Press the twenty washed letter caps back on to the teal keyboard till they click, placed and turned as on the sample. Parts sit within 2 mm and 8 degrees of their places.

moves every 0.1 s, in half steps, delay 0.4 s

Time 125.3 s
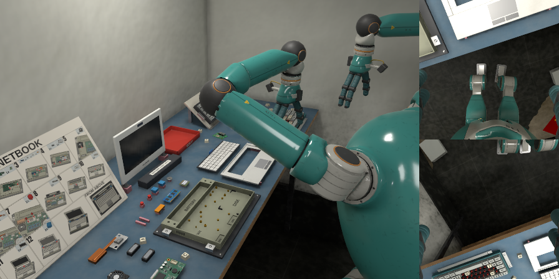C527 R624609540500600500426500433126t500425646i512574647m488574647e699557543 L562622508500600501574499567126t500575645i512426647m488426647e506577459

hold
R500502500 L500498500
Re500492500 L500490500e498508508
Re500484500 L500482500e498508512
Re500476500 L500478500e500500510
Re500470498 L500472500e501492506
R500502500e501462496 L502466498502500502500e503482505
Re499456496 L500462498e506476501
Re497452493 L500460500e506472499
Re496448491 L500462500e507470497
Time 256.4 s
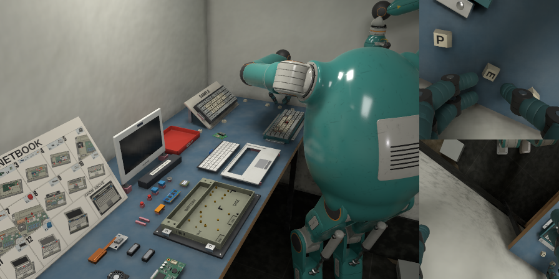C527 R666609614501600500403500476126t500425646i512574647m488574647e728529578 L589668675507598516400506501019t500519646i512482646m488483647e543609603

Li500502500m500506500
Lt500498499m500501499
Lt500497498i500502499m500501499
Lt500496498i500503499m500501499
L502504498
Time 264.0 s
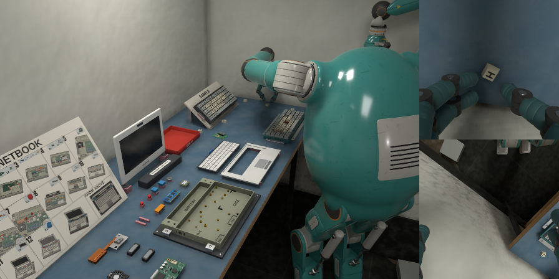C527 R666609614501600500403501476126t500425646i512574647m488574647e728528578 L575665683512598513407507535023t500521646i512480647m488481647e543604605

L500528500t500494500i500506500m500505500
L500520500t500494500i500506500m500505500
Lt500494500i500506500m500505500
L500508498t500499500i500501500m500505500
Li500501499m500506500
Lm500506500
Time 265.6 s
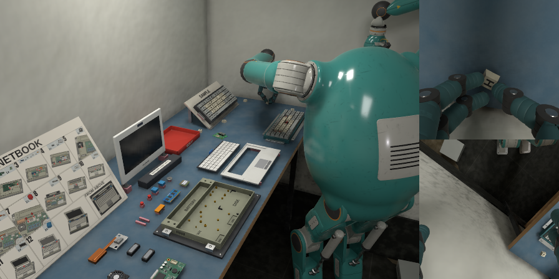C527 R666609614501600500403500476126t500425646i512574647m488574647e728529578 L576665682511598514406506534005t500511646i512486647m488493646e543605604

L518494393498484500500
L518498393498484500500
L516498391498484500500
L516500391498486500500
L517504395498486500500
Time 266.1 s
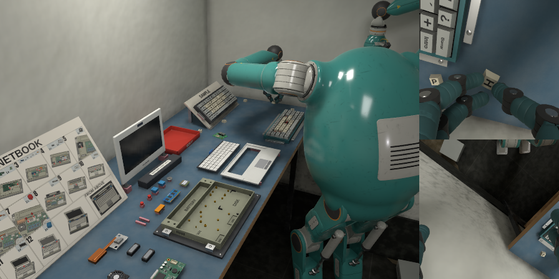C527 R666609614500600500403500476126t500425646i512574647m488574647e728528578 L580657654509598516402506520005t500511646i512486647m488493646e521605593

L516508403498486500500
L513510417498488500500
L510516443498490500500
L507520467498494500500
L503514486
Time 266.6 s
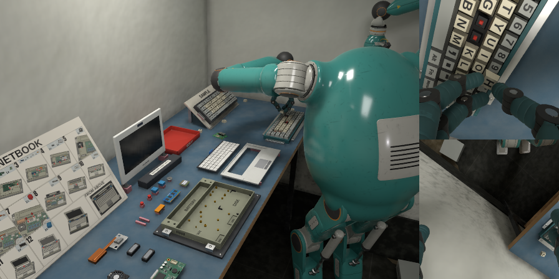C527 R666609614500600500403500476126t500425646i512574647m488574647e728528578 L584657626507598517400506506005t500511646i512486647m488493646e512609585

L501506496
hold
hold
L500508500500508500500t500499500i500502500
L500514498500516500500t500501500i500501500
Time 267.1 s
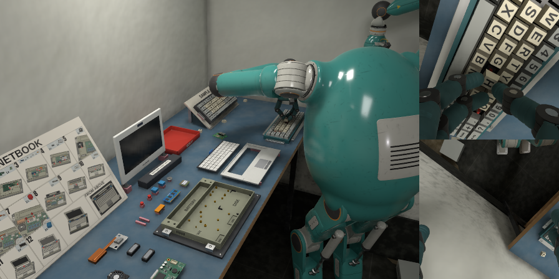C527 R666609614501600500403500476126t500425646i512574647m488574647e728528578 L585661617506598516400506501005t500511646i512486647m488493646e511612583

L500512500500512500500t500502500i500499500m500498500
Lt500503500i500497500m500497500
Lt500504500i500496500m500495500
L500498498501500496500t500508499i500492499m500490500
L506494491500504482500t500509499m500491500
L509492487498506469500t500505500i500497500m500493501
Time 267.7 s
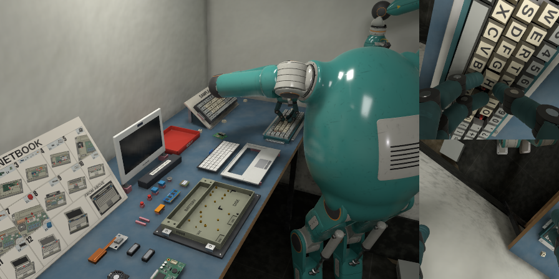C527 R666609614501600500403501476126t500425646i512574647m488574647e728528578 L585663617508598516401506509007t500513646i512485648m488492646e511613582

L506494491499504477500t500501500i500501500
hold
L502500500498500498500m500499500
hold
hold
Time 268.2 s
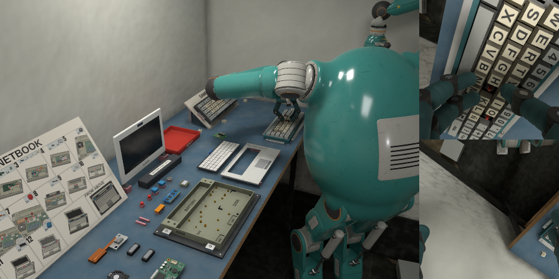C527 R666609614501600500403500476126t500425646i512574647m488574647e728528578 L587661615522596515403521511024t500522645i512478647m488482646e505614576

L511502498
L522504500
L516506501
L504510501
L498524500e499506496
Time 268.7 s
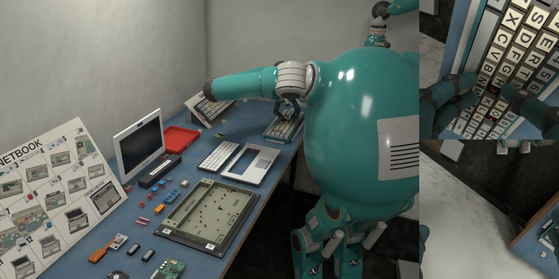C527 R666609614501600500403500476126t500425646i512574647m488574647e728528578 L587661615524596514403523511024t500521645i512480647m488481647e506615576

L498536498t500501501
L500534498
Lt500506504
L509528498t500508506
Lt500510506
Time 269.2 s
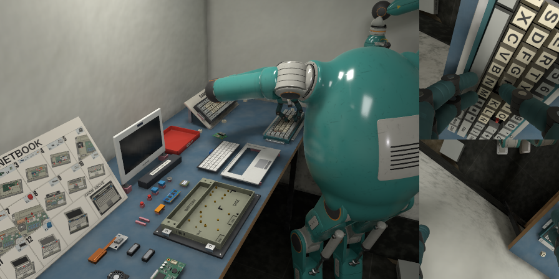C527 R666609613501600500403501476126t500425646i512574647m488574647e727528578 L589663615523596515403522511020t500517643i512480647m488481647e507615577

L509524498t500511507
L510510500t500512507
L511492508496498497500t500513507
L515480536496492501500t500512505
L519472567497486505500t500509503
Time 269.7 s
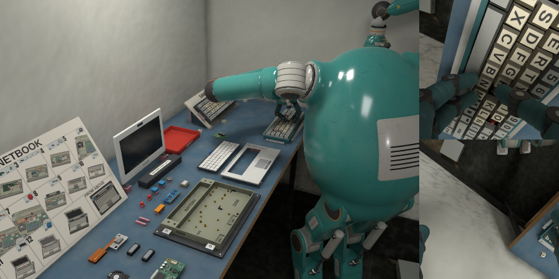C527 R666609613501600500403501476126t500425646i512574647m488574647e727528578 L589663615522596515403521511017t500515642i512480647m488481647e507615577

L523474586494482509500t500499499
L525486597492480511500t500494497
L526494601492478511500t500493497
L528498602492478511500t500496498
L526502601492478511500
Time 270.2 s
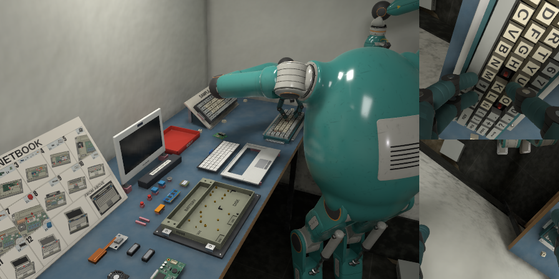C527 R666609614501600500403501476126t500425646i512574647m488574647e728529578 L593658625519597513402518503031t500528649i512480647m488481647e516612588

L527508599492480511500t500499499
L523520588492480509500
L518528571492482509500
L510536543494486507500
L505534517499492504500
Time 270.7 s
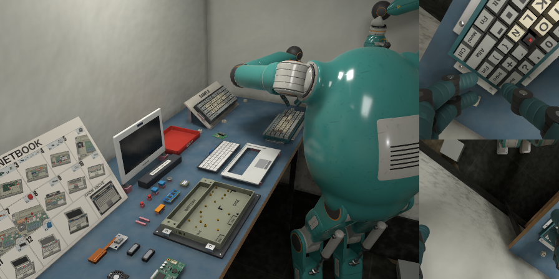C527 R666609614501600500403501476126t500425646i512574647m488574647e728528578 L600657652506600506402507482024t500521646i512480647m488481647e541606603

L499522504500496502500
hold
hold
hold
L498518500t500495500i500506500m500505500
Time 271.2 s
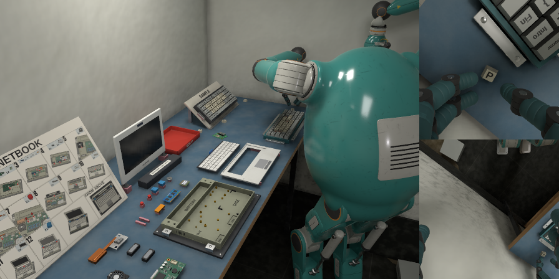C527 R666609614501600500403501476126t500425646i512574647m488574647e728529578 L603665665500600500405500470023t500521645i512480647m488481647e556606607

L498532500502498500500
L500530500t500495500i500506500m500505500
L502518500t500495500i500506500m500505500
L500508500t500495500i500506500m500505500
Lt500495500i500505500m500505500
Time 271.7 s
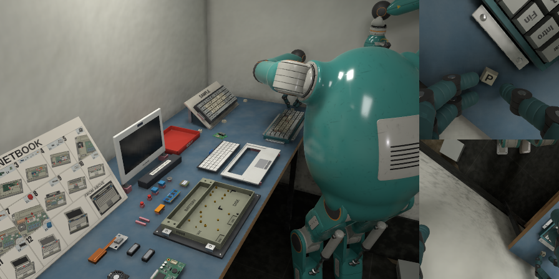C527 R666609614501600500403500476126t500425646i512574647m488574647e728529578 L603669665499600500405500469017t500517645i512484647m488484647e556608607

Lt500501500i500500499m500505500
Lm500505500
Lt500498499i500502499
Lt500496499i500504499m500501499
L498504500m500500499
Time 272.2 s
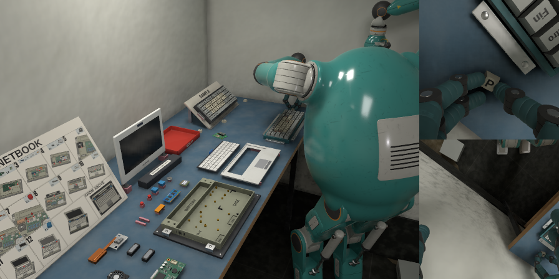C527 R666609614500600500403500476126t500425646i512574647m488574647e728528578 L603670665500600501405500469007t500513646i512487647m488491647e556609606

L498492500498504500500
L498478498498512500500
L497460495500532500500
L496452489500552500500
L491456476500568500500
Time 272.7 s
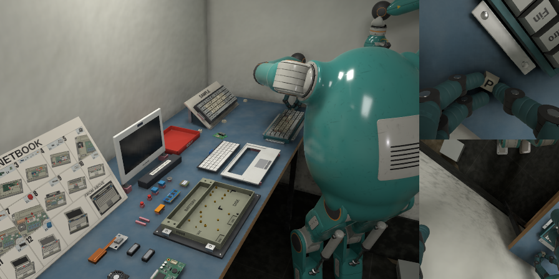C527 R666609614501600500403501476126t500425646i512574647m488574647e728529578 L603670665500600500405500470005t500512645i512487647m488493646e556609606

L486464460498578500500
L480476447498580500500
L477486440498582500500
L477492440498582500500
L479496441498582502500
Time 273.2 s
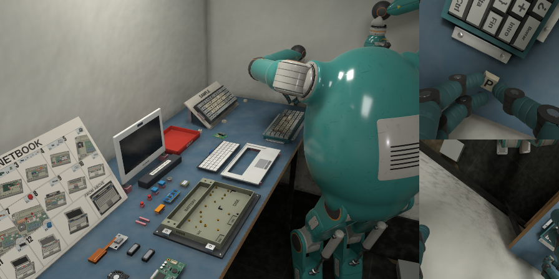C527 R666609614500600500403500476126t500425646i512574647m488574647e728529578 L602660661500600501401500513006t500512645i512487647m488492646e551604607

L477502440498582502500
L477504442498580500500
L480508447496574499500
L484512456498564500500
L491518474498550500500
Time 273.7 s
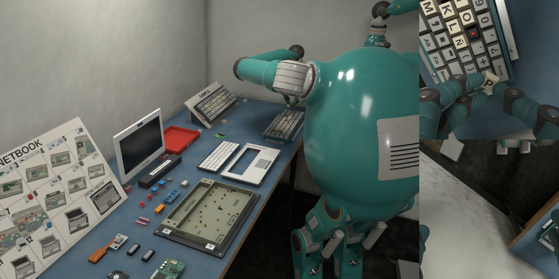C527 R666609614500600500403500476126t500425646i512574647m488574647e728529578 L596657645500600501439499579006t500512645i512487647m488492646e535602602

L494520489498536500500
L499514496498518500500
L500504500
L500500500500500500500
hold
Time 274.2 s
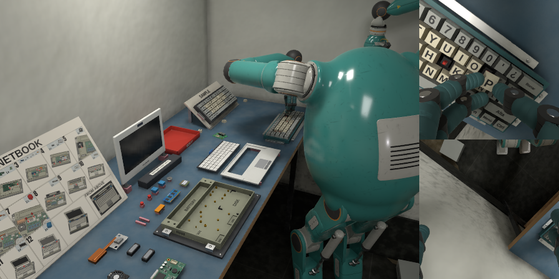C527 R666609614500600500403500476126t500425646i512574647m488574647e728529578 L591660634500600500497500600006t500512645i512487647m488492646e525603597

L500500500500502500500t500498499i500503499
L502508500500510500500t500499500i500501500
L502516498500516500500t500501500i500499500m500499500
L500514498500512500500t500502500i500498500m500497500
Lt500504500i500497500m500496500
L500500500t500505500i500496500m500495500
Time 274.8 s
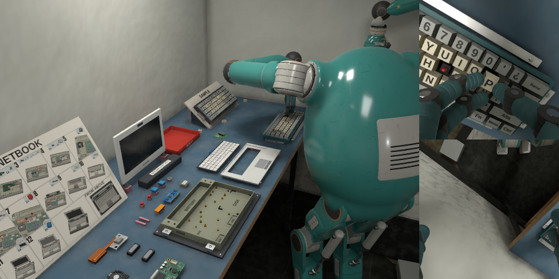C527 R666609614501600500403500476126t500425646i512574647m488574647e728529578 L591661633500600500501500600006t500512645i512487647m488492646e525604597

L498498500496500499500t500507500i500494500m500491501
L493494496481500502500t500506500
L489490492469500504500t500503500i500498500
L493490494477500501500m500497500
hold
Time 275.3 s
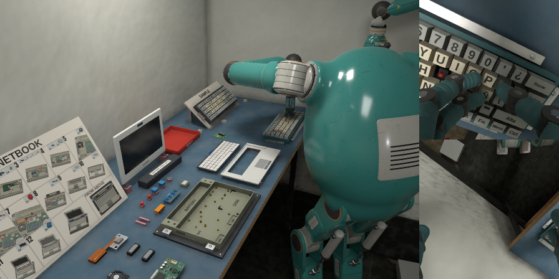C527 R666609614501600500403501476126t500425646i512574647m488574647e728529578 L591663633500600500508500600014t500517646i512483647m488488646e525605597

L500500500498500500500
hold
hold
L498502487
L499504477
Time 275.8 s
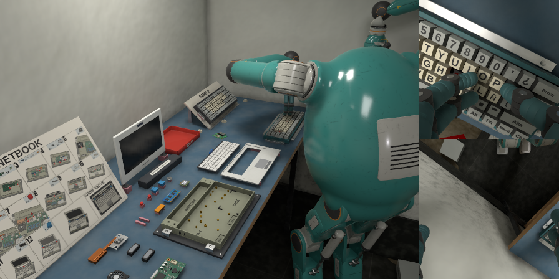C527 R666609614501600500403501476126t500425646i512574647m488574647e728529578 L589661632499599484508516598024t500521646i512480647m488481647e528604598

L499506484
L499510496
L500524502
L500536502
L499534496
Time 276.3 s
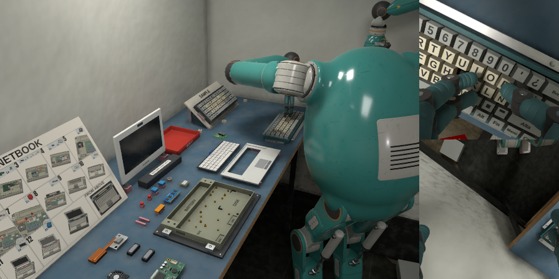C527 R666609614501600500403501476126t500425646i512574647m488574647e728529578 L589662629499599484508517598024t500521646i512480647m488481647e527604598

Lt500506503
Lt500508505
Lt500509505
L498524491t500510506
L495508493494496501500t500511506
